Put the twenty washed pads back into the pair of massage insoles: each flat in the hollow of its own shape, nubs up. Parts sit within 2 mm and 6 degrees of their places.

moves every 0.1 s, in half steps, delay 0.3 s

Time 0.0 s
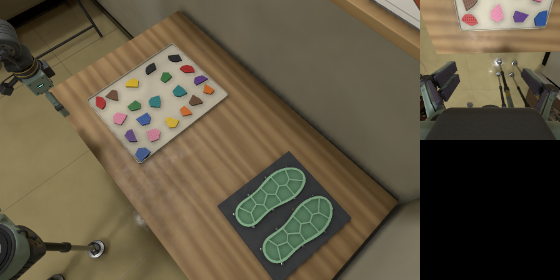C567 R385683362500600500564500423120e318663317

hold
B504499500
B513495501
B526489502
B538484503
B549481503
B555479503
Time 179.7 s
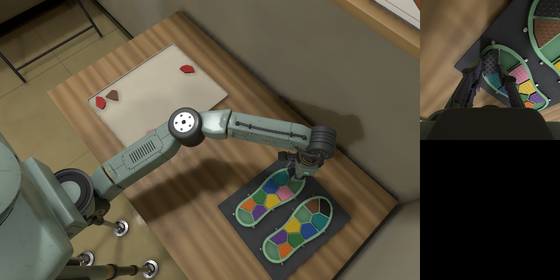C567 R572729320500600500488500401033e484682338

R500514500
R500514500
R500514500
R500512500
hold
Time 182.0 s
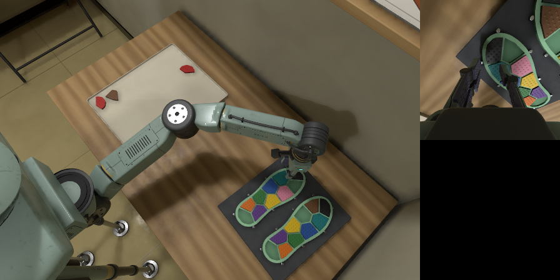C567 R561727325501600501495501400039e472679351

R378500559499478501500e384494564
R377502560499478504500e379498554
R378502559499478504500e380500543
R379500560500478503500e377500535
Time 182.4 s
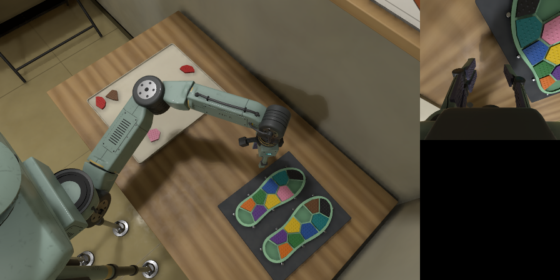C567 R537726337502600501510500401060e448678368

R378500561499478501500e371502526
R377500560499476501500e370504516
R378500559500478503500e371510506
R377500560500478503500e370510496
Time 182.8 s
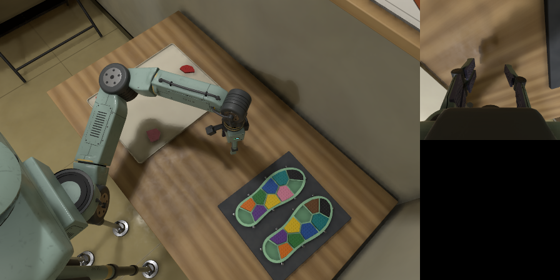C567 R515727348501600501524500403060e429678374

R378500561499478501500e371510486
R379500560499478501500e377514478
R377500560500476503500e380516470
R379500557500478503500e383496455
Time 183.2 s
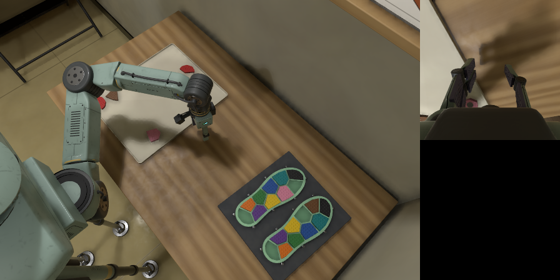C567 R490727360501600501539500408060e401680376

R379500560499478501500e386476441
R381500559499478501500e397484439
R378500561500478503500e404504440
R381500559500478503500e416516443
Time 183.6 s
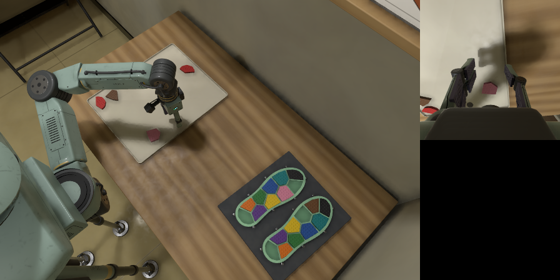C567 R464726373501600500554500416060e375682370

R382500557501478501500e427514443
R381502559500478500500e435486435
R385504557500480500500e448474436
R394508552500480503500
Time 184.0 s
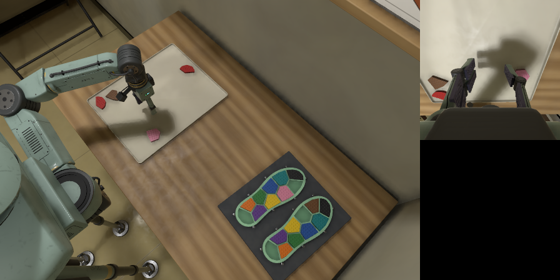C567 R439726385500600500567499425060e355682357

R411516543501484501500
R436522532501488501500
R457520522501492501500
R479512513
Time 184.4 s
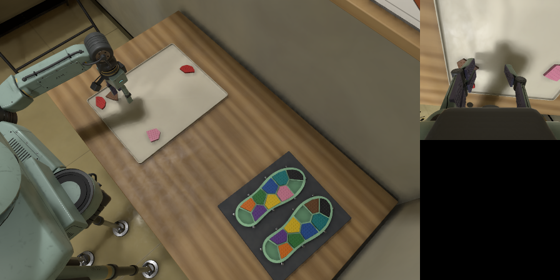C567 R413728398500600499578499438060e341681343

R490506504
hold
R500500500500498500500
Re503490500
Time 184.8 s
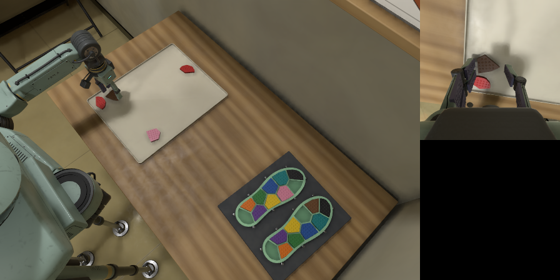C567 R405731402500600500581500441060e339684341

hold
hold
R501508499
R501516499500502500500
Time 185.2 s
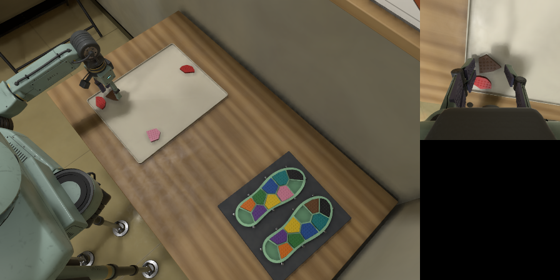C567 R405731402500600500582500442060e339683341

R500520500
R500520500
R499514499
R500508500
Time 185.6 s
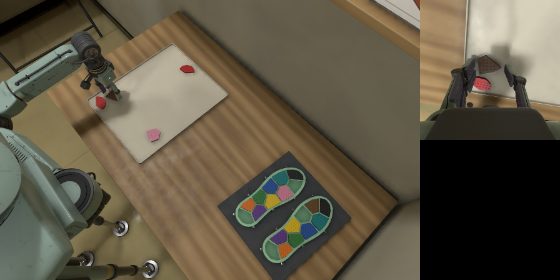C567 R405733402500600500581500441060e339684341

hold
hold
R500500500500500500484
hold
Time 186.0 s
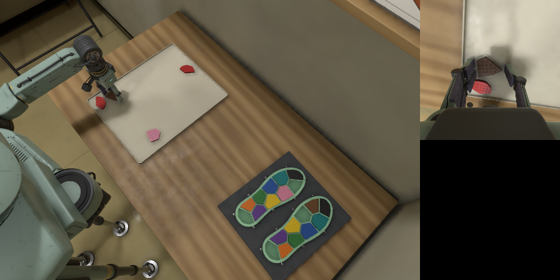C567 R405736402500600500581500441060e339685341

hold
hold
hold
hold
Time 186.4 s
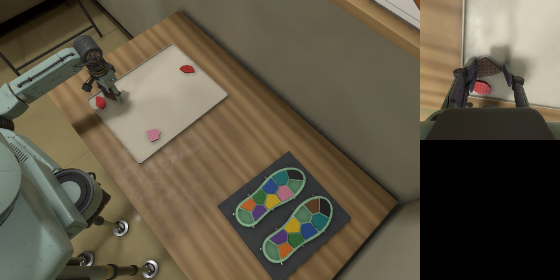C567 R405736402500600500581500441053e339685341

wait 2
R500492500
R501480499
R507462496500498500500
R520454489500496500500
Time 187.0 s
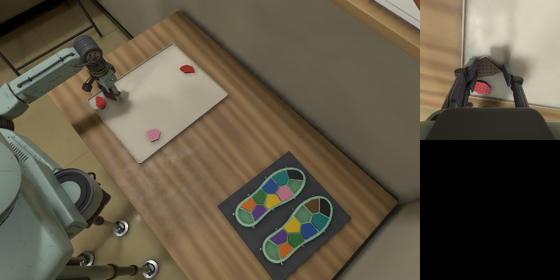C567 R405736402500600500581500441052e339685341

R551458472500490500500e521462513
R581474457500482500500
R604488445500478500500
R615496440500476500500e548470543
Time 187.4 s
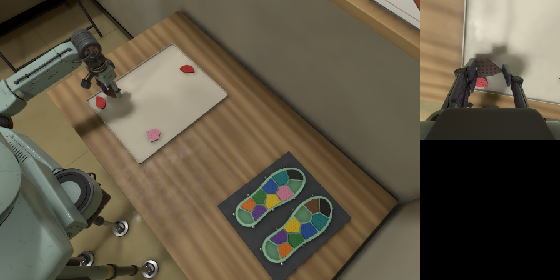C567 R410727399500600500583500444052e341680342

R616500438499476499500e558464544
R615500437499476499500e565464546
R616500436499476499500
R618500437499476499500e583496561
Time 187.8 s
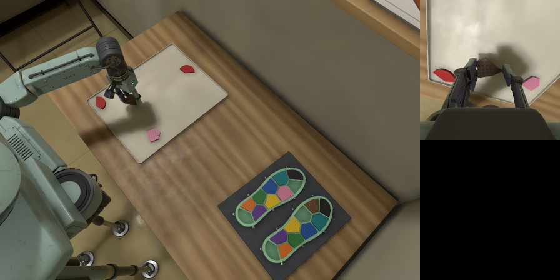C567 R433725387499600501591501459052e351673350

R618500437499476499500e590502560
R619502439500476497500e600508559
R616500438501476499500e609506553
R618500437499476499500
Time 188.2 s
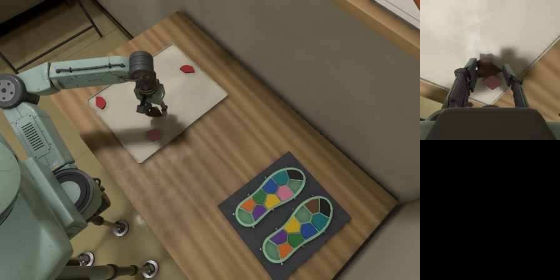C567 R454725375499600500596500474052e363669359

R618500437499476499500e624504538
R618500437501476499500e627508529
R621500437501474499500e630496515
R616500438500476497500e624490501
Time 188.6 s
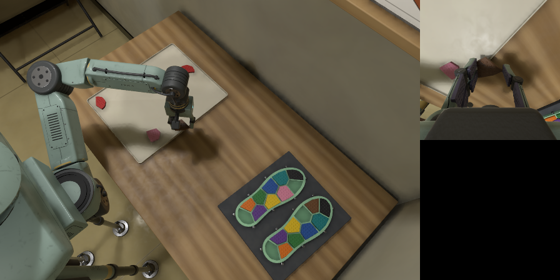C567 R481725361499600500600501493052e392670372

R616498438500476497500e629514499
R615500440500476497500
R619500439500476497500
R616500438501476499500
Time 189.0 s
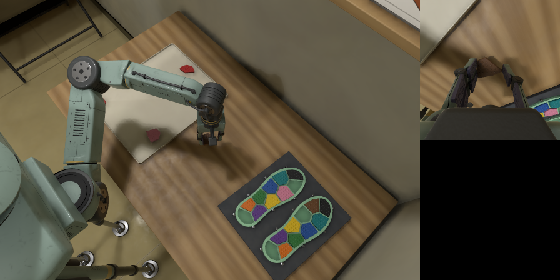C567 R506725347499600500599501511052e420670373

R615500440501476499500e618494451
R619500439501474499500e616494441
R618498440500476497500e612500434
R616498438500476497500e608506427
